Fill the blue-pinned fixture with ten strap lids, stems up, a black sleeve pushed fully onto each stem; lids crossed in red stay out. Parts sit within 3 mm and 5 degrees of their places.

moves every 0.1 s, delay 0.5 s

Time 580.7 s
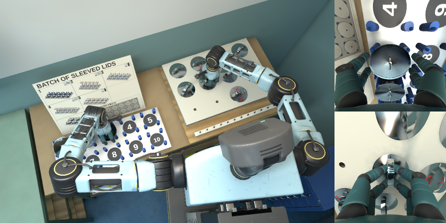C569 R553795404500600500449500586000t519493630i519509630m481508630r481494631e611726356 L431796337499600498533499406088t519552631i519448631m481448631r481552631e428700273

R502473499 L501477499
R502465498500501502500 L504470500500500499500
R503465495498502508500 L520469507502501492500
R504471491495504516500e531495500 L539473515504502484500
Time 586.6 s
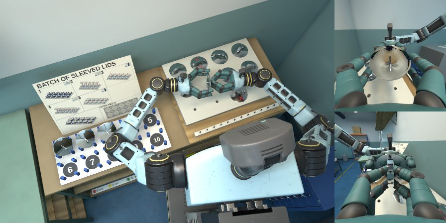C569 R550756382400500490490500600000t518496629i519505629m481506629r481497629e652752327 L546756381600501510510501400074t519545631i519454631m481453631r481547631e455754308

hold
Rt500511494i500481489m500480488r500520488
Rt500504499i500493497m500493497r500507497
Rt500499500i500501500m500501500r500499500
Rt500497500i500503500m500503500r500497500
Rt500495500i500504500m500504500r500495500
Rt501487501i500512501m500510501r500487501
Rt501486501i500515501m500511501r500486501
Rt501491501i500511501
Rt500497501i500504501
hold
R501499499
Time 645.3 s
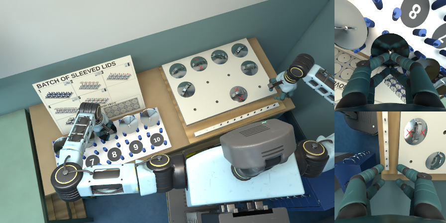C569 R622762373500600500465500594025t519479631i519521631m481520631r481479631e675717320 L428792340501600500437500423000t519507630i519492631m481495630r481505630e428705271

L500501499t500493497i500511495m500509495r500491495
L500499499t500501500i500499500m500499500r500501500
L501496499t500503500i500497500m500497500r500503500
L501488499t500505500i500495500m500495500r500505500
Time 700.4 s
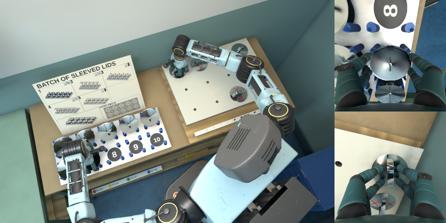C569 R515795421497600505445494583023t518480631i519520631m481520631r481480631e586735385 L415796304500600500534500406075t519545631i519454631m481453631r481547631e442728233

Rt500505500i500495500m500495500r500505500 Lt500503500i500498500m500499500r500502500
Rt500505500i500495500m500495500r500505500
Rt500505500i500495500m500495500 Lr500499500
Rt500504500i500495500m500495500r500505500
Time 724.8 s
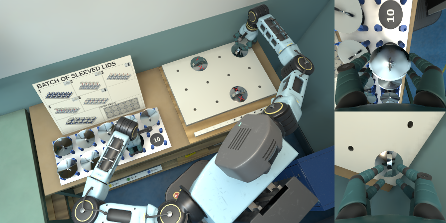C569 R598784452496600503426495568025t518479631i519521631m481520631r481480631e629727379 L465785322500600500534500406076t519545631i519453632m481453631r481545631e441726248

R500512499 L500511498
R500506498
L500502499500500500500
L500500499
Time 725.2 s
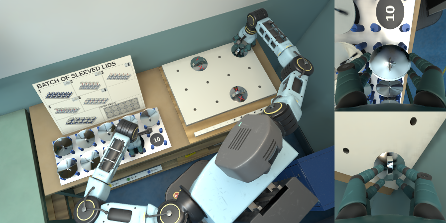C569 R598791452496600504428495569025t518479631i519521631m481520631r481480631e629729379 L465793321502600500533499406076t519545631i519453632m481453631r481545631e442729249

hold
hold
Rt500505500i500494500m500494500r500504500 Lt500495500i500507500m500508500r500493500
Lt500499500i500501500m500501500r500501500
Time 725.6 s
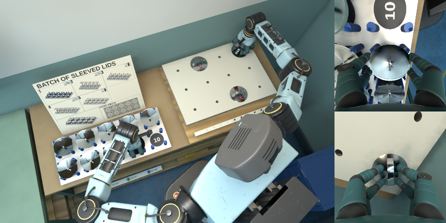C569 R598795452496600504429494570025t518479631i519521631m481520631r481480631e628730379 L465796321502600500534500406076t519545631i519453632m481453631r481545631e442729248

Rt500505500i500494500m500494500r500504500 Lt500502500i500498500m500498500r500502500
Rt500505500i500494499m500494499r500504500 Lt500504500i500496500m500496500r500504500
Rt500505500i500494500m500494500r500504500 Lt500507500i500494500m500495500r500506500
Rt500505500i500495500m500494500r500504500 Lm500495500
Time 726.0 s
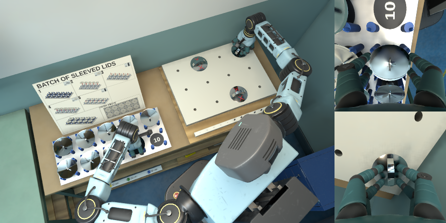C569 R598795452496600504429494570023t518480631i519520631m481519631r481480631e628730379 L465796321502600500533499406077t519545631i519453632m481453631r481546631e442730249

Rt500505500i500495500m500495500r500504500 Lt500503500i500499500m500499500r500503500
Rt500505500i500495500m500494500r500504500
Rt500505500i500495500r500504500
Rt500501500i500499500r500504500
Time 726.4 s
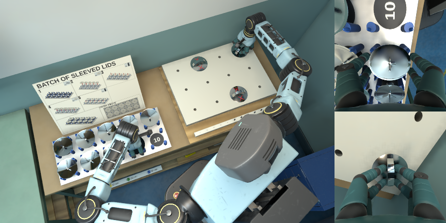C569 R598795452496600504429494570009t518487631i519513631m481512631r481485631e628730379 L465796321502600500533499406085t519550631i519449631m481449631r481549631e442729249

Rt500504498i500493497m500493497r500506498
Rt501511494i500481490m500482490r500517492
Rt501518490i500472482m500473482r500526484
Rt500519489i500471481m500472480r500527482
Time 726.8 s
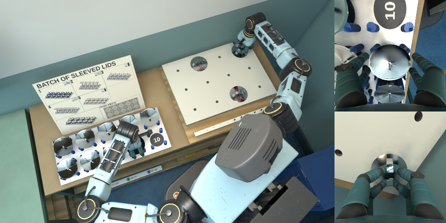C569 R598795452496600504429494570001t518492631i519509631m481507632r481489631e628730379 L465796321502600500533499406090t519553631i519447631m481447631r481552631e442729249

R500495499i500473482m500474482 L500497499
R500489499r500526484 L500492499
R500479498i500473482m500474482r500525484 L500483499
R500468498 L500474498
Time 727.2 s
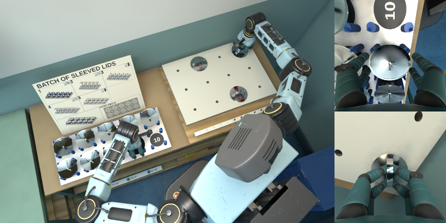C569 R598795452496600504429494570000t519494630i519505630m481503630r481492630e628730379 L465796321502600500533499406090t519553631i519447631m481448631r481552631e442729249

R490464490497500503500 L500470500502499497500
R473468476492500508500e504490501 L502472505506498490500
R455475460487500513500 L503477509509497484500
R444480450483500516500 L503479512512496479500
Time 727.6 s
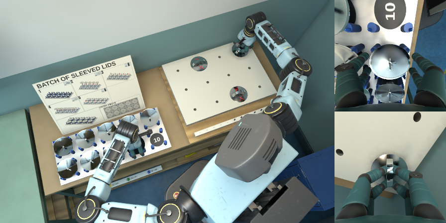C569 R598792452496600505429494570000t518495629i519505630m481503630r481493629e629729379 L465794322502600500533499406090t519553631i519447631m481448631r481552631e442729249

R439481445481500518500 L504479513514495477500
R437482443480500519500 L504479513514494476500
R436482442480500519500 L505479514514494476500
R435482442480500520500 L505480514514494476500
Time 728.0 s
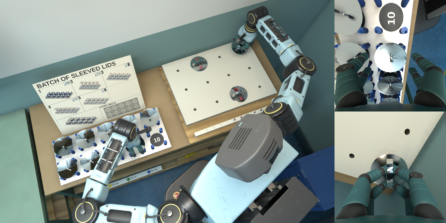C569 R591782447490599499429494570000t518495629i519505630m481503630r481493629e631725378 L466785323510599505535501406090t519553631i519447631m481448631r481552631e441726246

R435482442480500520500t501517490 L505480514515495476500
R435482443480500520500 L504480514515494476500
R435483442480500520500e490518499 L505480514515494476500
R435483442480500520500e488521498 L505481514515494476500
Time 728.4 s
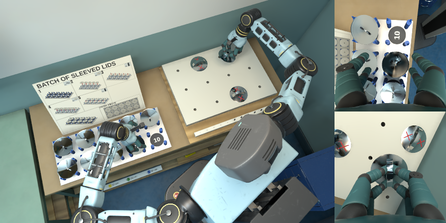C569 R571777429472594480430494572000t518495629i519505630m481503630r481493629e632727378 L468779328534592520541505409090t519553631i519447631m481448631r481552631e441727241

R436483442480501520500e485525497 L505481514515495476500
R435483442480501520500e481530495 L506481514514495476500
R435482443480501520500e477533494 L506481514514495476500
R435483443480500520500e473535492 L507481514514494476500e506515499
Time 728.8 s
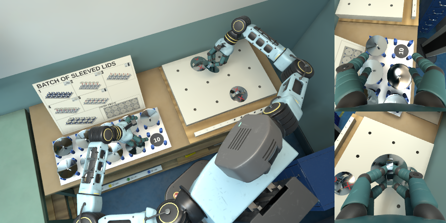C569 R550771411454580461431495573000t518495629i519505630m481503630r481493629e629732377 L470772333554576536548507413090t519553631i519447631m481448631r481552631e442729237

R435483442481500520500 L507482514515494476500e507517500
R435483442481501520500 L507482515515494476500
R435483442480501521500 L509483515514494476500
R435484442479501521500 L512486516514495477500
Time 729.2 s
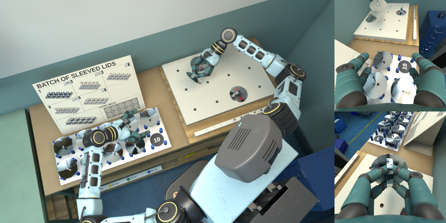C569 R529766393439559447433497574000t518495629i519505630m481503630r481493629e624740376 L472765338569553549555507417090t519553631i519447631m481448631r481552631e444733235

R442487448480501520500 L514491515512495479500e517532509
R454491458482501518500 L514495513510496483500e518531509
R470495472486501514500 L512498510507497488500e515524507
R484498484491501509500 Le510515505
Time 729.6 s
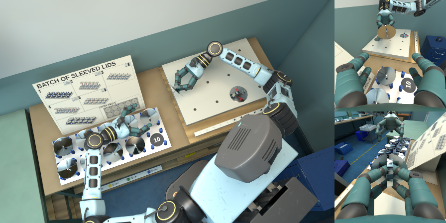C569 R508760375429533438433498574000t518495629i519505630m481503630r481493629e614751373 L474759344576526560561504421090t519553631i519447631m481448631r481552631e446739235

hold
hold
hold
hold
